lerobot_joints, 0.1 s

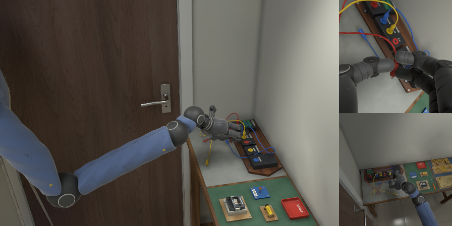R joints 18 -1 -3 91 -18 -61 61, 966 -121 109, 71 19 -68, 60 -68 43, 0, tips 0 -13 159, 15 8 161, -15 10 161. Torso joints 926. Base. Camera 309 -1304 1092, 27 80 -54, 94 -34 -4
{"j1.pos": 18.0, "j2.pos": -1.0, "j3.pos": -2.7, "j4.pos": 91.1, "j5.pos": -18.3, "j6.pos": -61.1, "j7.pos": 61.4, "grip.pos": 0, "thumb_x.pos": 0.0, "thumb_y.pos": -13.1, "thumb_z.pos": 158.7, "index_x.pos": 15.2, "index_y.pos": 8.3, "index_z.pos": 160.6, "middle_x.pos": -15.2, "middle_y.pos": 10.0, "middle_z.pos": 160.6, "t1.pos": 926.1, "forward.pos": 0.0, "left.pos": 0.0, "turn_left.pos": 0.0}

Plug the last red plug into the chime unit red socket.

{"j1.pos": 15.1, "j2.pos": -2.8, "j3.pos": -1.1, "j4.pos": 89.8, "j5.pos": -14.8, "j6.pos": -45.0, "j7.pos": 62.3, "grip.pos": 0, "thumb_x.pos": 0.0, "thumb_y.pos": 7.3, "thumb_z.pos": 144.2, "index_x.pos": 15.2, "index_y.pos": -8.8, "index_z.pos": 149.3, "middle_x.pos": -15.2, "middle_y.pos": -8.8, "middle_z.pos": 149.6, "t1.pos": 926.2, "forward.pos": 0.0, "left.pos": 0.0, "turn_left.pos": 0.0}
